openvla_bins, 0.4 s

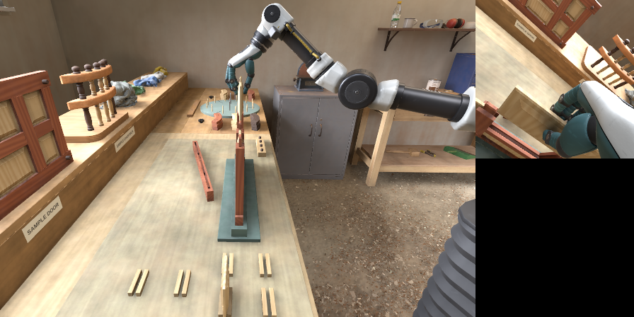R 9 -221 868, 1 90 44, -100 3 -5, 10, tips 16 34 124, 22 60 125, 4 59 125, -12 58 122, -28 56 108. Base. Camera 598, 1 -90 -44

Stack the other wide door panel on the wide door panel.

128 135 132 128 128 128 0 128 128 128 128 128 128 128 128 128 128 128 128 128 128 128 128 128 128
